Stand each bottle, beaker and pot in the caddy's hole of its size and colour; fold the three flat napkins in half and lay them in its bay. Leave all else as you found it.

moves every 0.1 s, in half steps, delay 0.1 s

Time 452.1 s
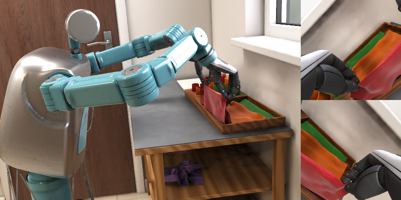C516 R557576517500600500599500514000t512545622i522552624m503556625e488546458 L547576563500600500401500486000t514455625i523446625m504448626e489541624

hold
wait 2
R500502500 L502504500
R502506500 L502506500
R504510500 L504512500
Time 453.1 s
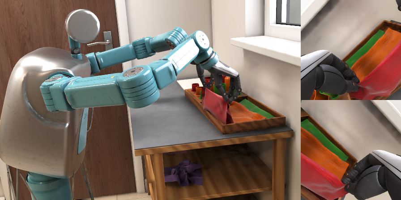C516 R559580517500600500599500514000t512545622i522552624m503556625e488548459 L549580563500600500401500486000t514455625i523446625m504448626e490544624

R512516501 L512516503
R514516503 L514514503
R514516503 L512514503
R514514501 L514514501
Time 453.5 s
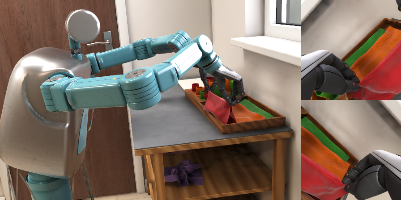C516 R562583517500600500599500514000t512545622i522552624m503556625e489550460 L552583564499600500401500486000t514455625i523446625m504448626e490545623

R514514501 L514514501
R514514503e505498510 L514514503
R514514503 L512514503
R514512503 L512514501
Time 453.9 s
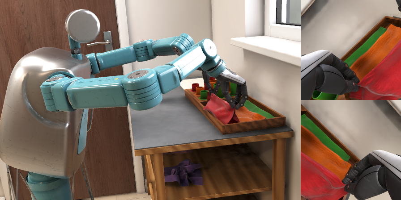C516 R564586518500600500599500514000t512545622i522552624m503556625e490550462 L555586564500600500401500486000t514455625i523446625m504448626e490546622

R514516501 L514516501
R516514503 L514514501
R514512503 L512512503
R510510501 L508510501
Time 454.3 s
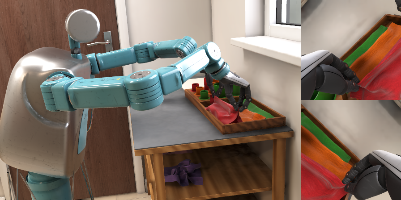C516 R568589518500600500599500514000t512545622i522552624m503556625e491552464 L557589565500600500401500486000t514455625i523446625m504448626e491548621

R506506499 L506506501
hold
hold
R500500500
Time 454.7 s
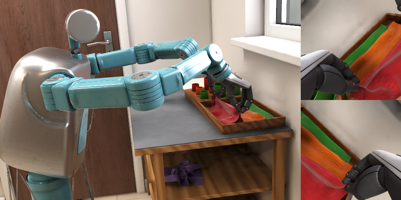C516 R568590518500600500599500514000t512545622i522552624m503556625e492552464 L558590565500600500401500486000t514455625i523446625m504448626e491549621

hold
hold
R500494500
R498488500
R492482501
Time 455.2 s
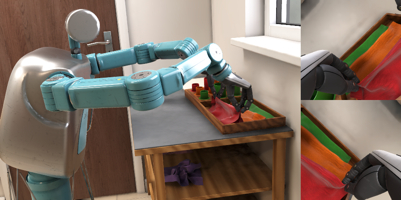C516 R568588518500600500599500514000t512545622i522552624m503556625e492552464 L558590565500600500401500486000t514455625i523446625m504448626e491549621

R488478499
R488476499
R486474501
R484472501498500502500
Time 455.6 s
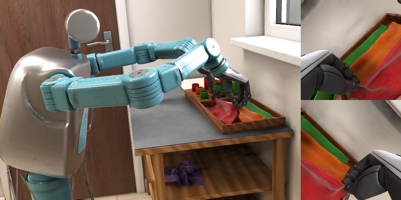C516 R566584518500600500599500514000t512545622i522552624m503556625e491550463 L558590565500600500401500486000t514455625i523446625m504448626e491549621

R484470503
R484474503
R484476503
R484480503
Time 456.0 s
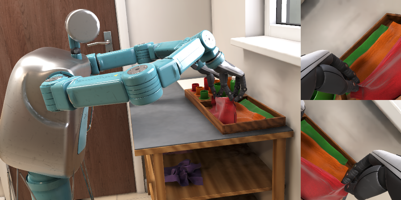C516 R562578519499600499599501514000t512545622i522552624m503556625e490547463 L558590565500600500401500486000t514455625i523446625m504448626e491549621

R486484503
R490490501
R492492501
hold
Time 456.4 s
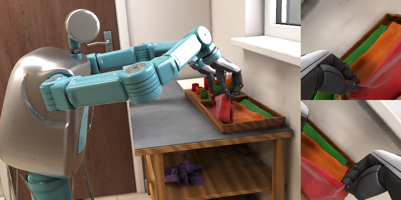C516 R560575519499600499599501514000t512545622i522552624m503556625e490546462 L558590565500600500401500486000t514455625i523446625m504448626e491549621

hold
hold
hold
R500500500
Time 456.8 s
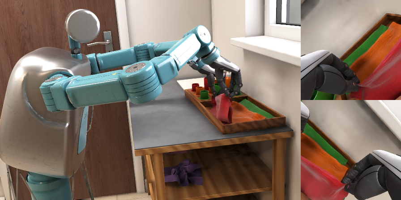C516 R560575520499600499599501514000t512545622i522552624m503556625e490546462 L558590565500600500401500486000t514455625i523446625m504448626e491549621

hold
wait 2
L500498502
R500498500 L498492502
R498494498 L494482505
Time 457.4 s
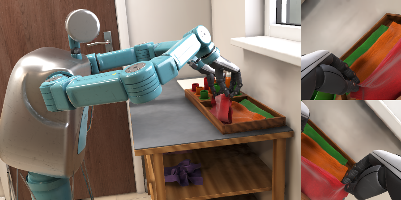C516 R560575520499600499599501514000t512545622i522552624m503556625e490546462 L558589565500600500401500486000t514455625i523446625m504448626e491548621

R498492498 L493474507
R498492498 L493468507
R498494498502502500500 L492466505
R496494500 L492468505
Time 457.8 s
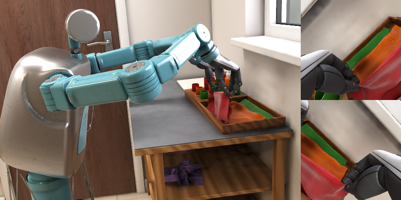C516 R559574519499600500599501514000t512545622i522552624m503556625e490545462 L557583566500600500401500486000t514455625i523446625m504448626e490545622

R496494500 L492468503
R498492500 L492466503500500498500
R498490500500500498500 L492466503
R496486502e498486500 L492468503
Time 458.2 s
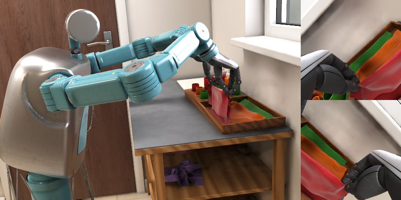C516 R558572519500600500599500514000t512545622i522552624m503556625e489545462 L555576567501600500401501486000t514455625i523446625m504448626e489542623

R496482500 L492468501e494474501
R496476498 L492466501e494472499
R494474499 L494466501e496482496
R494474501 L494468499e497486492
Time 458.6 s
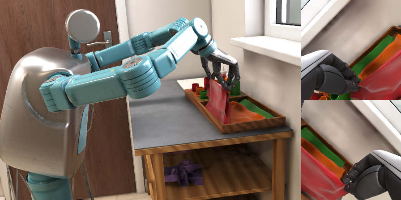C516 R557567519500600500599500514000t512545622i522552624m503556625e489542462 L553569567501600500401501486000t514455625i523446625m504448626e488538623

R496476500 L496470498
R498482500 L496476498
R498488500 L496486500
hold
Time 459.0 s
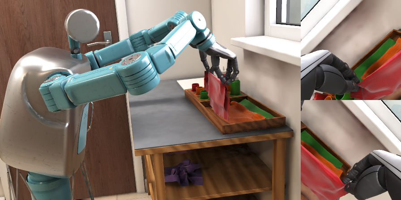C516 R557563519500600500599500514000t512545622i522552624m503556625e489540462 L552563567501600500401501486000t514455625i523446625m504448626e488535622

L500498500
hold
hold
hold
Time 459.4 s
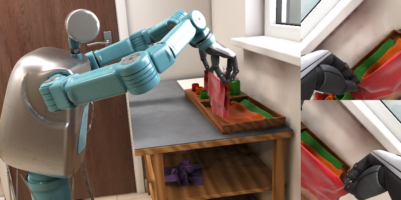C516 R557563519500600500599500514000t512545622i522552624m503556625e489540462 L552563567501600500401501486000t514455625i523446625m504448626e488535622

hold
hold
hold
hold
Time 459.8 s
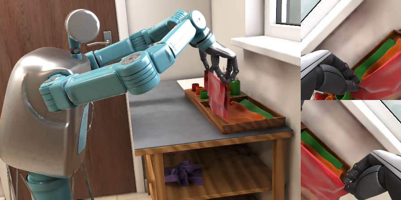C516 R557563519500600500599500514000t512545622i522552624m503556625e489540462 L552563567501600500401501486000t514455625i523446625m504448626e488535622

hold
hold
hold
hold
hold
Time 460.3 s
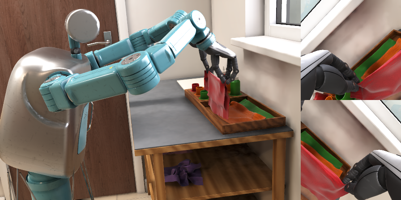C516 R557563519500600500599500514000t512545622i522552624m503556625e489540462 L552563567501600500401501486000t514455625i523446625m504448626e488535622

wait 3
R500502500 L500502500
R502506500 L500506500
R502512500 L502512500
R502516500500498500500 L502516500500500502500
R504518502 L504518500
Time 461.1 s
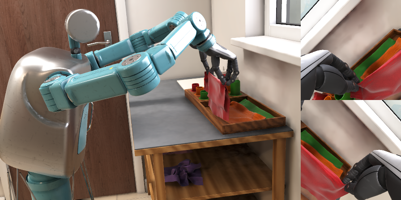C516 R557566520500600500599500514000t512545622i522552624m503556625e489541462 L553566567500600500401500486000t514455625i523446625m504448626e488536622

R506520501 L506518501
R508520501 L508518501
R510516501 L510516501
R512514501 L512514501
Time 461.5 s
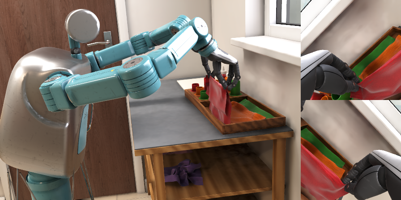C516 R559569520500600500599500514000t512545622i522552624m503556625e489543462 L554569567500600500401500486000t514455625i523446625m504448626e489538622

R512516501 L514514503
R512516503 L514516503
R514514503 L514516503
R514514503 L514514503
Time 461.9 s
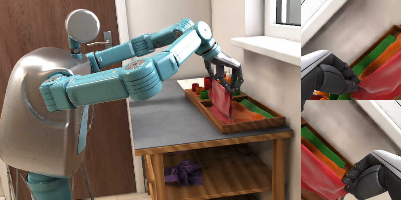C516 R561572520500600500599500514000t512545622i522552624m503556625e490544464 L557572568500600500401500486000t514455625i523446625m504448626e489540621

R514514501 L514514501
R514514501 L514514501
R512512503 L512512503
R510510503 L510510503
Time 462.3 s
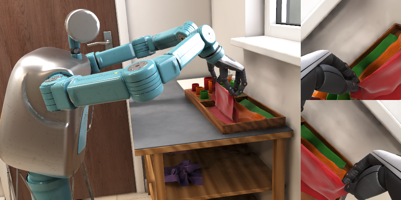C516 R564575521500600500599500514000t512545622i522552624m503556625e491546465 L560575568500600500401500486000t514455625i523446625m504448626e490542620

R506506501
L502502500
hold
hold
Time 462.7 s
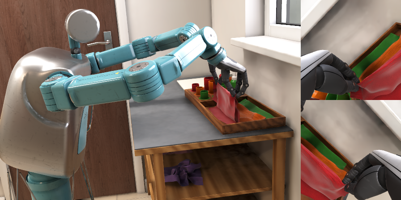C516 R565576521500600500599500514000t512545622i522552624m503556625e492546466 L561576568500600500401500486000t514455625i523446625m504448626e490542620

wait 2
R500500498 L498500498
R498500498 L494502499
R494500497 L490502497
R492500497 L486504497
R490502497 L484504495
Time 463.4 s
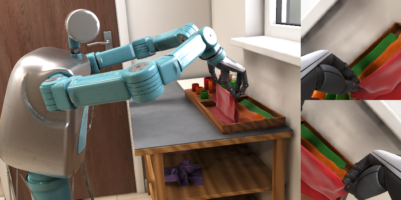C516 R564576520500600500599500515000t512545622i522552624m503556625e491546465 L559576568500600500401500486000t514455625i523446625m504448626e490543621

R490502497500500502500 L482504496502500500500
R490500497 L482504496e499492508
R492500497 L482504496
R492502497 L481502494
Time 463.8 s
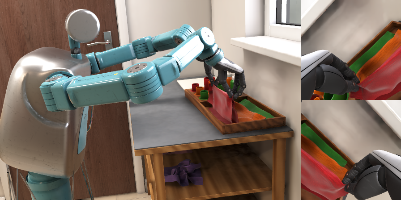C516 R562577519500600500599500514000t512545622i522552624m503556625e490547463 L555578567500600501401500486000t514455625i523446625m504448626e489542623

R490500497 L482502496
R490500495 L482502496
R492502497e493494491 L484504495
R494502497 L488504495
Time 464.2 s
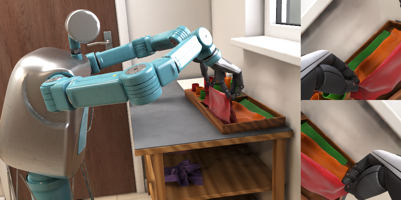C516 R560577519500600500599500515000t512545622i522552624m503556625e489547461 L552578566500600501401500486000t514455625i523446625m504448626e489542624

R496500498 L492502497
hold
hold
hold
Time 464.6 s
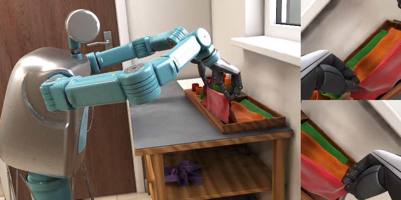C516 R559577518500600500599500514000t512545622i522552624m503556625e489546461 L550578565500600501401500486000t514455625i523446625m504448626e489542624

hold
hold
hold
hold
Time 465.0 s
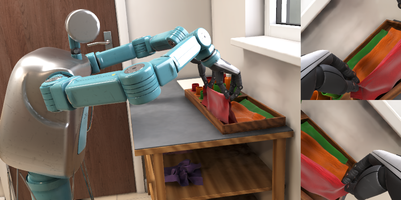C516 R559577518500600500599500515000t512545622i522552624m503556625e489546461 L550578565500600501401500486000t514455625i523446625m504448626e489542624

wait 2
R502502500 L502502500
R504504500 L504506500
R510510501498502500500 L508512501
R514514501 L512516503498500500500
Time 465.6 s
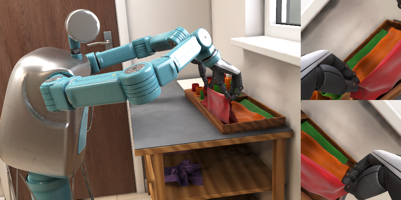C516 R560578519500600500599501514000t512545622i522552624m503556625e490547461 L551579565500600501401500486000t514455625i523446625m504448626e489543624

R518516502 L516518503
R520514502 L518516502
R522512502500500498500 L520514502
R520512502 L518512502
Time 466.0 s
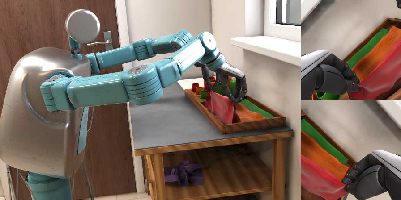C516 R565581519500600499599500514000t512545622i522552624m503556625e491548464 L555583566500600500401500486000t514455625i523446625m504448626e490545623

R514510503 L514508503
R508506501 L508506501
R504502502
hold
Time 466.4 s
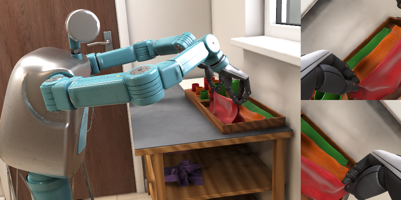C516 R567582519500600499599500514000t512545622i522552624m503556625e492549465 L557584566500600500401500486000t514455625i523446625m504448626e490546622

hold
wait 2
R504498500502500500500
R506498501
R510496503502500502500
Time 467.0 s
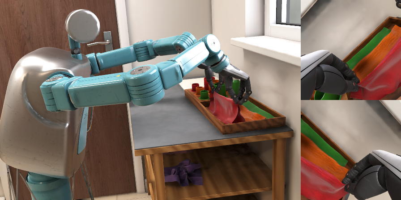C516 R568582520500600500599500514000t512545622i522552624m503556625e492549466 L557584566500600500401500486000t514455625i523446625m504448626e490546622

R512496503 L502500500
R512496503500500500500
R510498505
R510500503
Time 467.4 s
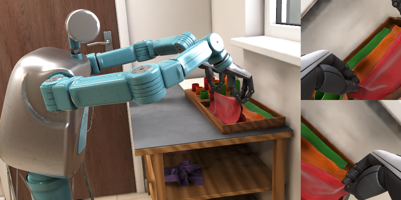C516 R570581520499600500599500514000t512545622i522552624m503556625e493549468 L557584566500600500401500486000t514455625i523446625m504448626e490546622

R508500501
hold
hold
hold
R502502500
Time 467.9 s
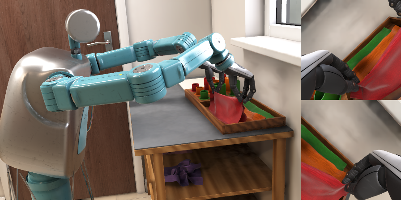C516 R571581521500600500599500514000t512545622i522552624m503556625e493549469 L557584566500600500401500486000t514455625i523446625m504448626e490546622

R504504500 L502502500
R506510501 L506506501
R506512501 L508510501
R508514499 L510510501
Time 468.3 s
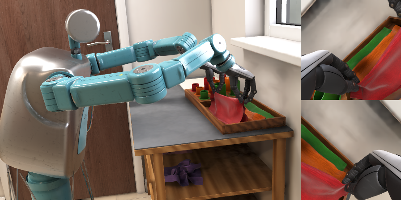C516 R572583521500600500599500514000t512545622i522552624m503556625e494549470 L558586566500600500401500486000t514455625i523446625m504448626e490547622

R508514499 L510510501
R508514501 L510510501
R510514501500500498500 L510510501
R510514501 L510510501
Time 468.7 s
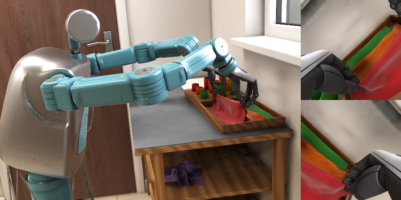C516 R574587521500600500599500514000t512545622i522552624m503556625e494551471 L560588566500600500401500486000t514455625i523446625m504448626e491548620

R510514501 L510510501
R510514501 L512510501
R510514501 L512510501
R510512501 L510512501
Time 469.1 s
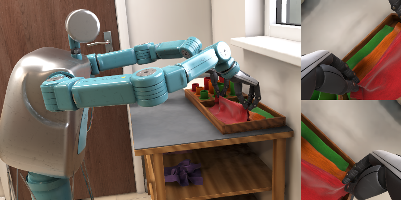C516 R576589521500600500599500514000t512545622i522552624m503556625e495552473 L563590567500600500401500486000t514455625i523446625m504448626e491549619

R508512501 L510510503
R506508501 L508508503
R504506502 L506504501
L502502500
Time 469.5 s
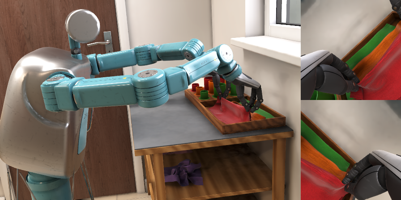C516 R578591521500600500599500514000t512545622i522552624m503556625e496553474 L564591567500600500401500486000t514455625i523446625m504448626e491550618

hold
hold
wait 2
R502502498 L502502500
hold
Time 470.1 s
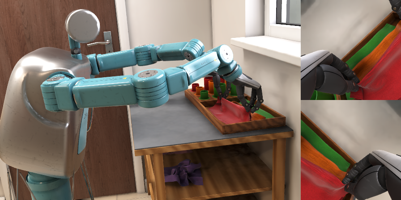C516 R578591521500600500599500514000t512545622i522552624m503556625e496553474 L564592567500600500401500486000t514455625i523446625m504448626e491551618

R504506500 L504506502
R506508501 L508508501
R508510501 L510510501
R508510501498498500500 L510510499
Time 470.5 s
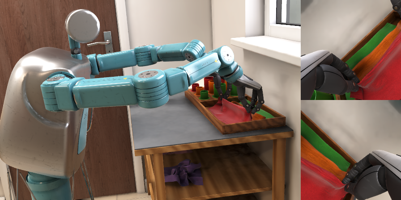C516 R579593521500600500599500514000t512545622i522552624m503556625e496554475 L566593567500600500401500486000t514455625i523446625m504448626e491551617

R508510501 L510510501
R508510501500500500500 L510510501502500498500
R508510499 L510510503
R506510501 L508508501
